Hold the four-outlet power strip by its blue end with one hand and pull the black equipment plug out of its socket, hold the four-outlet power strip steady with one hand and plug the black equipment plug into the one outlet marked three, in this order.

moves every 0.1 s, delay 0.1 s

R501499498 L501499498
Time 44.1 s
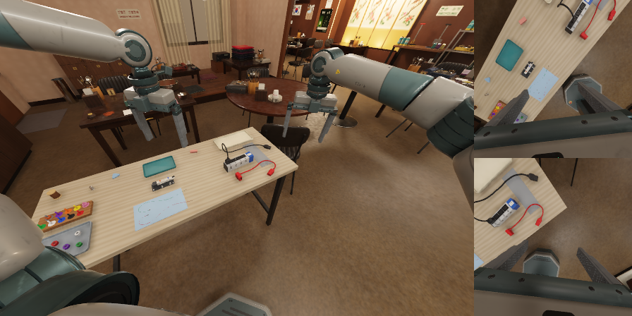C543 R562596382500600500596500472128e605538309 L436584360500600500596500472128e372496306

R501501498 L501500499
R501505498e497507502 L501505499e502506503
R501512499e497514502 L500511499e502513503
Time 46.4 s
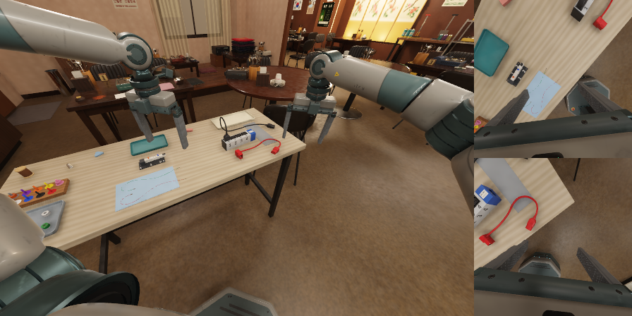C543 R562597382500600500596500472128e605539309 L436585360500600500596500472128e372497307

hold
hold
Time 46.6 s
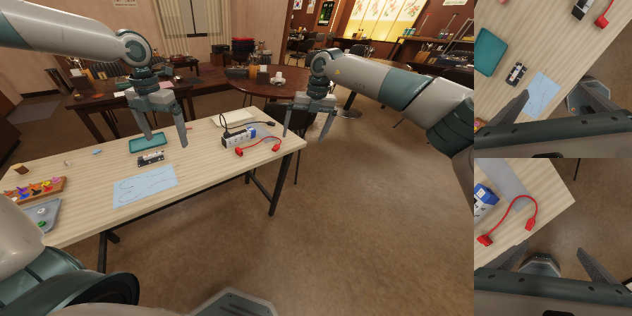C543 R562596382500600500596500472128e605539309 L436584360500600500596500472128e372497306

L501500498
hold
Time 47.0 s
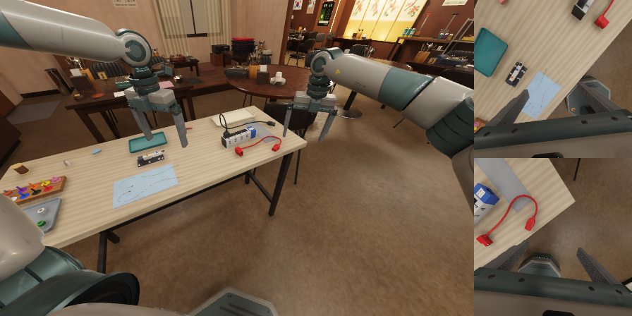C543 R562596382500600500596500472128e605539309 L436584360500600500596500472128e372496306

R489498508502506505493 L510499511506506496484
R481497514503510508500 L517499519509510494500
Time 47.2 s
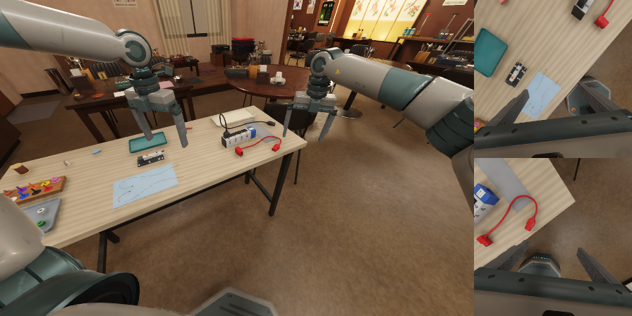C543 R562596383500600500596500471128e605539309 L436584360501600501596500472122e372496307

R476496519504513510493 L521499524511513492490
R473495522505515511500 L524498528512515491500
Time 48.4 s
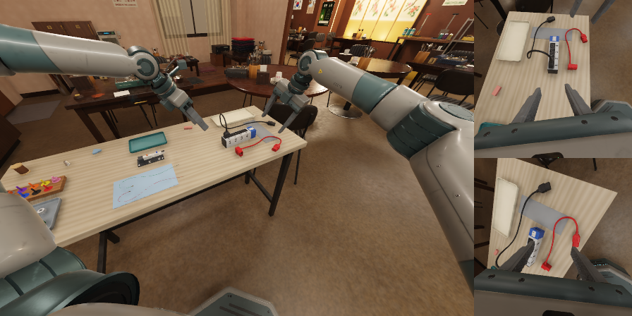C543 R534593407468592524562539432095e592545316 L462585390541586531566496425062e370511316

R471516526503509507500 L531525527509509493500
R477516520503507505500 L526523521507507495500
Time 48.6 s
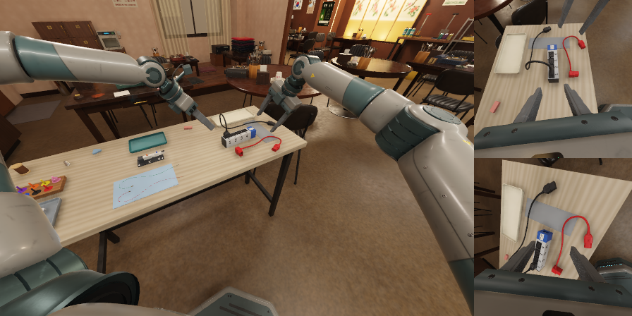C543 R527595413465589528554544428091e588548317 L468589396548581533559498420058e372514320

R483512514503505503500 L520518516505504496500
R490507507 L513510508503503498500
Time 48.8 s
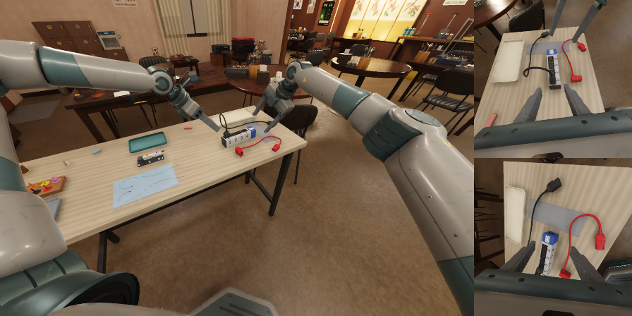C543 R523598417463588531549547427091e583550319 L473593401552578534555499417058e375517324

R497502502501501501497 L506504503501501499497
R499499499501500501497 L502500499501500500497
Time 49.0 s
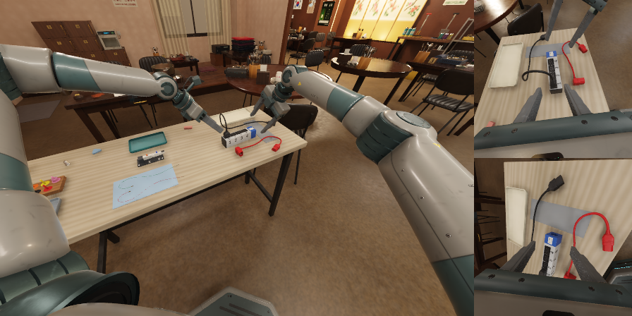C543 R520600419463587533547548426091e581551319 L476596403554577534554500416058e377519326

hold
R500499499500500500500
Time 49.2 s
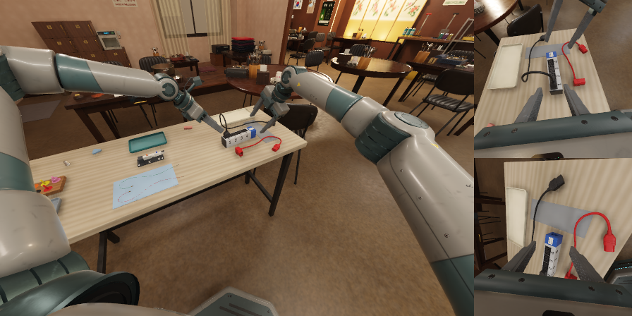C543 R520601419463587533547549426088e581552319 L476596403554577534553500415055e377519327

R501499499
L500499499
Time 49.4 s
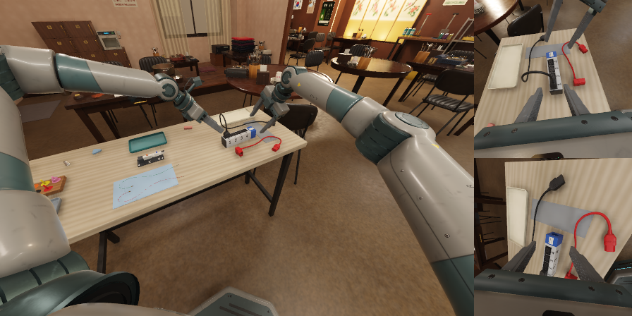C543 R520601419462586533547549426088e581552319 L476596403554577535553501415055e377519327

hold
hold
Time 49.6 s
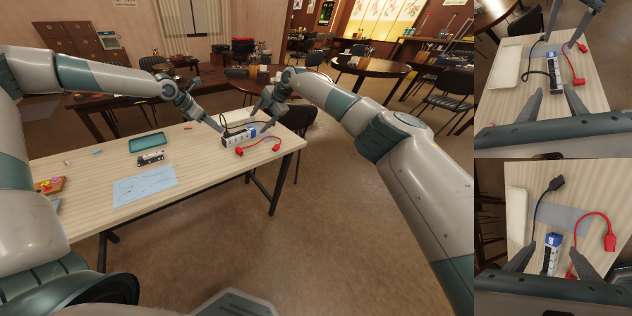C543 R520601419463587533547548426088e581552320 L476596403554577535553501416055e377519327

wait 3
R501498497 L501498498
hold
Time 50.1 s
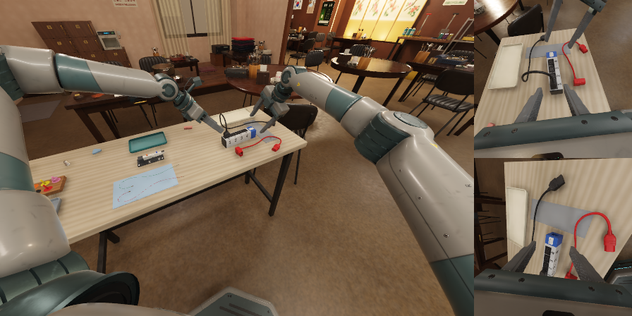C543 R520601419463587533547548426088e581552320 L476596403554577535554501416055e377519327

R501498497
L501498498
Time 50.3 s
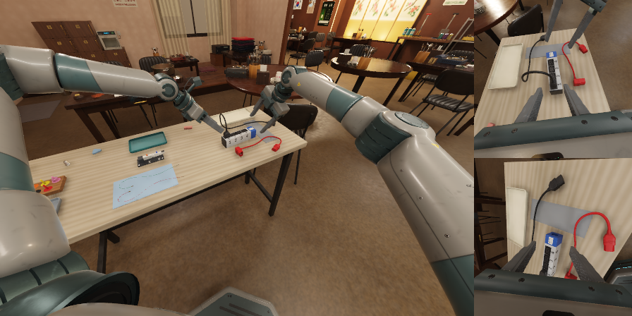C543 R520600419463587533547548426088e581552319 L476596403554577535554501416055e377519327

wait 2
R498504500500500500497 L504502500
R495511503500500500492 L507506502500500500496
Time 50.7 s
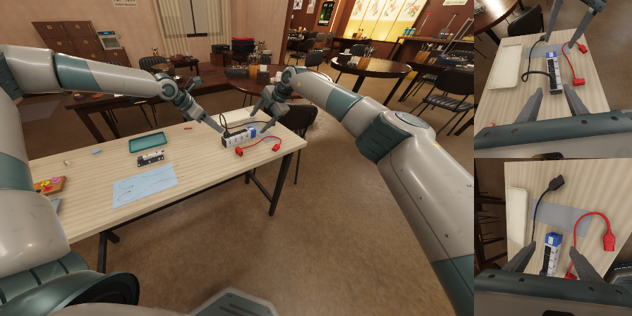C543 R520600419463587533547548426088e581552319 L476596403554577535554501416055e377519327

R491519506 L510512504499500500500
R489525509501500500494 L512516506499500500491
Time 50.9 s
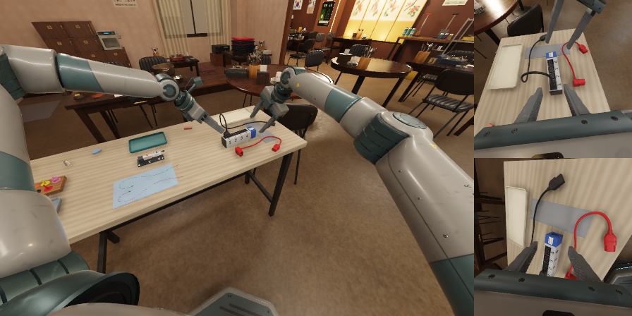C543 R519602420463587533547548426080e580552320 L477597403554577535554501416055e378519328

R489526509 L514517507
R490523508501500500496 L514517507500500500496
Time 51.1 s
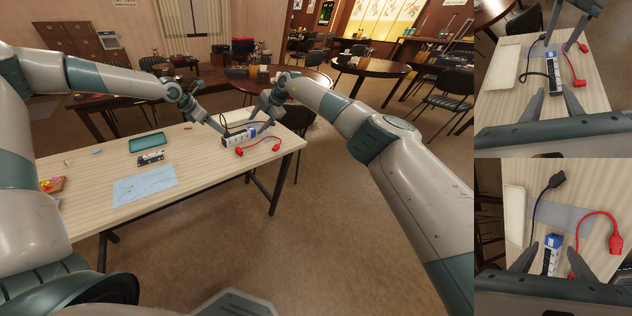C543 R518606421463587533547548426074e576555321 L479600404554577534553500415046e380520330

R493518506 L514516506
R494514503500500500491 L512514505
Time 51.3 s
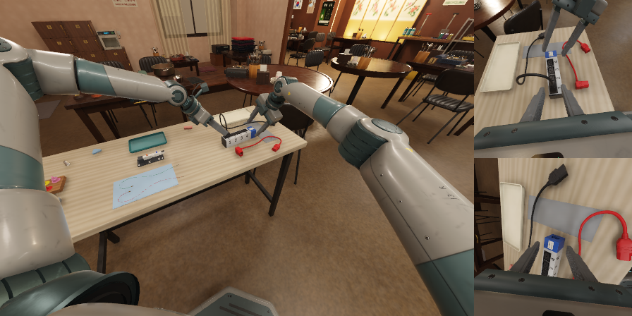C543 R515611423462586533547549426070e572557321 L481603406554577534553500415042e383521332

R497509501 L509511504
R499505500 L507508502
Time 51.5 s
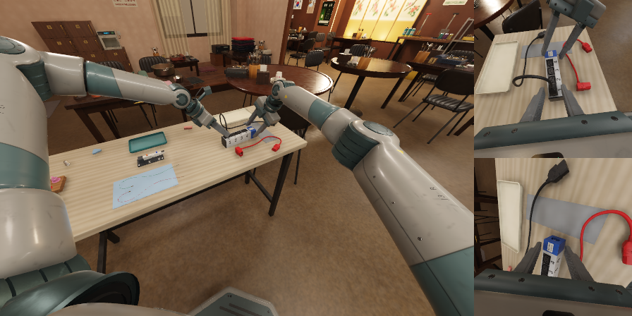C543 R515613424462586533547549426061e569559321 L483605407554577534553499415042e386522334

L504504501
R500500498 L503501500501500500497
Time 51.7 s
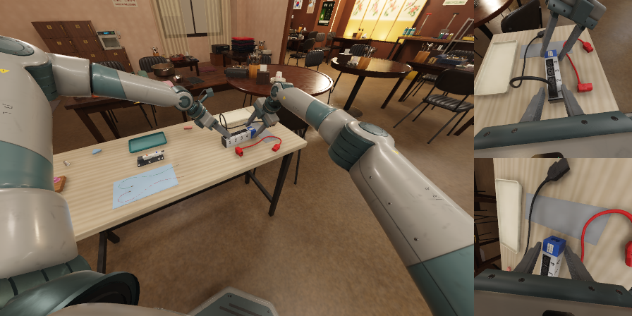C543 R514615425462587533547549426061e568559322 L485608408554577534553499415042e387522335

hold
R500499498500500500460 L501499498500500500495
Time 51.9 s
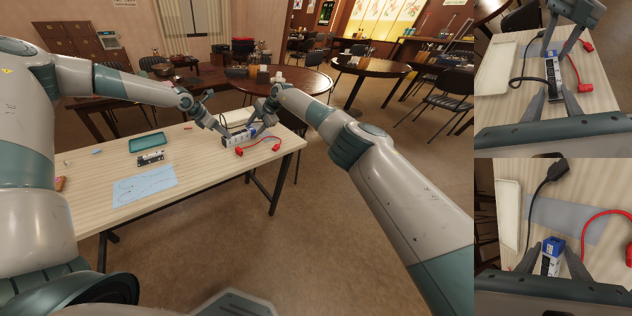C543 R514616425462587533547549426061e568559322 L485608408554577534553500415042e388522336

R501499498500500500460
R501500498500500500490
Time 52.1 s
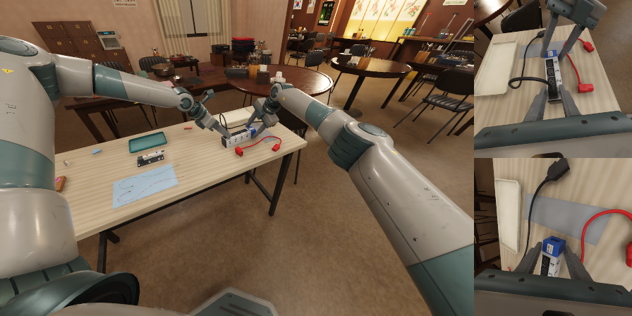C543 R514615425462586533547549426054e568559322 L485609408554577534553500415034e388522336

R501503498500500500490
R501504499500500500490 L500500500500500500466
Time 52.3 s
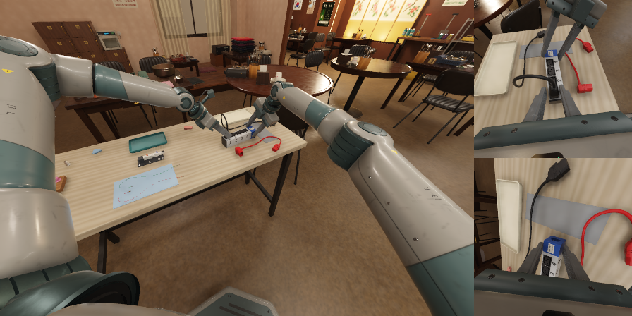C543 R514615425462587533547549426051e568559322 L485608408554577534553500415034e388523336

R501505498501500500490
R500508498 L500499500
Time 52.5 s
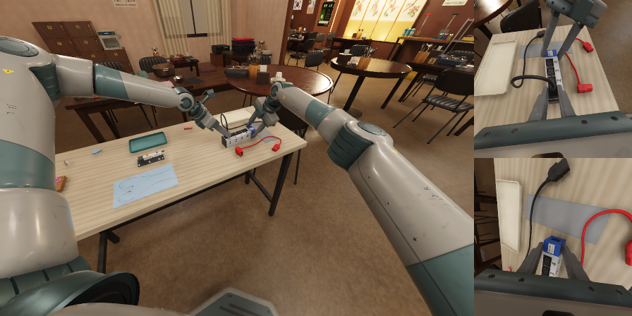C543 R514614425463587533546548426051e567559322 L485608408554577534553500415022e388523336

R501513498502499499500
R501518498502499498500
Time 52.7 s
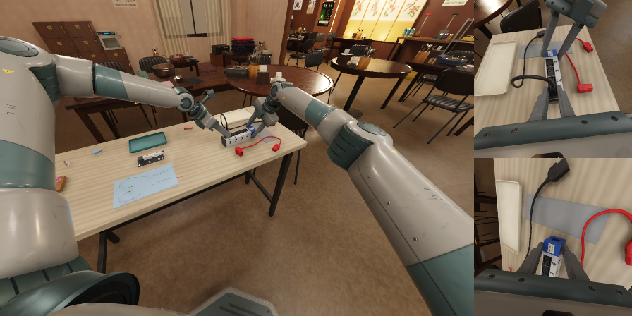C543 R514614425463587533546548426051e567559322 L485608408554577534553500415021e388523336

R501522498502499496500
R501526498502499496500
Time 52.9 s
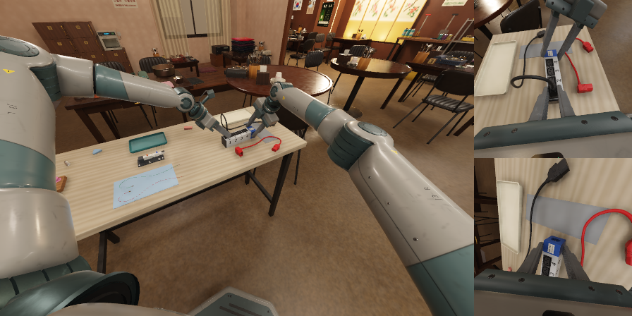C543 R514615426463586534546549426051e568559322 L485609409554577534553500415021e388523337

R501526498
R501526498500498498500
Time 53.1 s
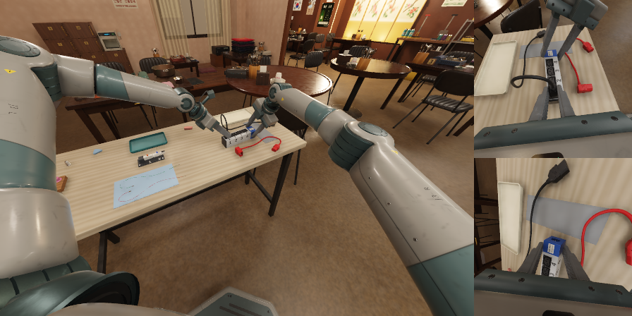C543 R514615426465586536546550427051e568559323 L485609409554577534554500416021e388523338

hold
hold
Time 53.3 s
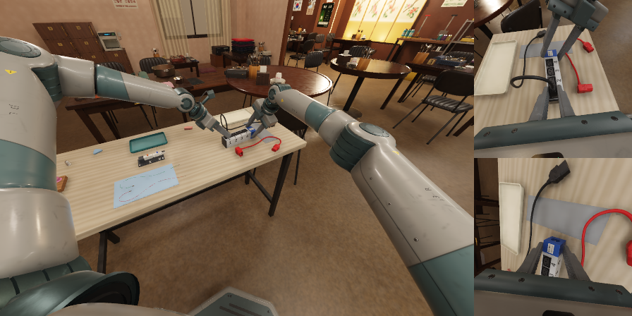C543 R514615427466586537547550427052e569560323 L485609409554577534554500416021e388523338

R501526497 L500495500503501496500
R502527497 L499492500504501494500e491497493
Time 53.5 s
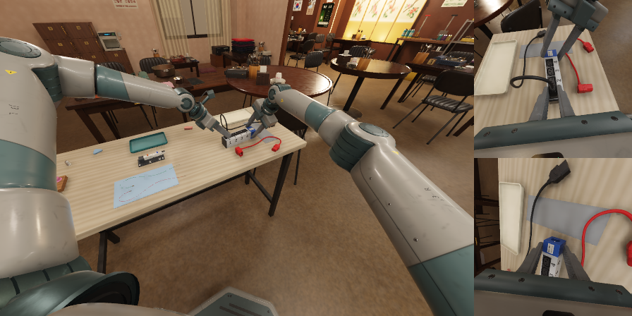C543 R514615427466586537547550427052e569560323 L485609409554577534554500416021e388523338

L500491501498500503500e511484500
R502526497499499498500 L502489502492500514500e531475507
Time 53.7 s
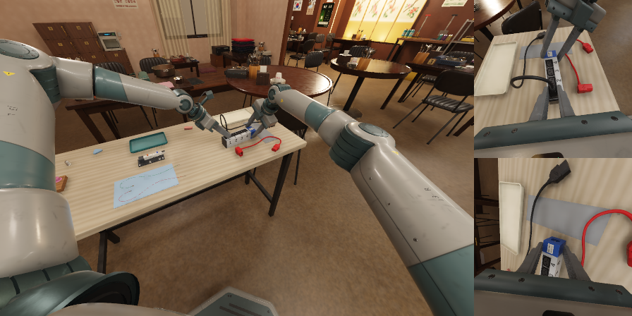C543 R514615427466586537547550428053e569560323 L485609409557574535553500415021e387523337

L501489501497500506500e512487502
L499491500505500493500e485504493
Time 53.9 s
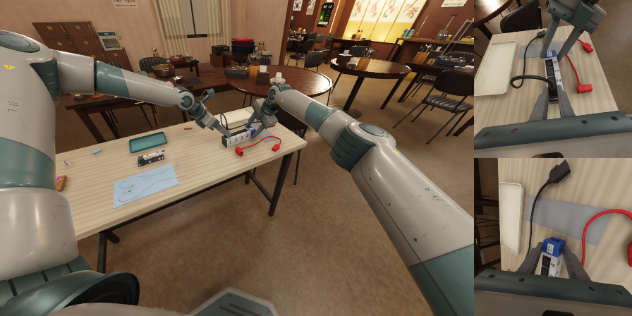C543 R514615427466586538546551427053e570560323 L486607409552579532553499415021e392519338

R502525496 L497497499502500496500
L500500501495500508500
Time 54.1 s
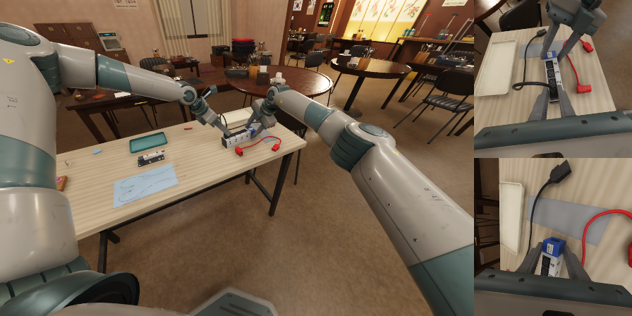C543 R513616427466586538548551428054e568560323 L485606410551580532553500415023e390518337

R502525496 L503499502498500504500
L502498501505500493500
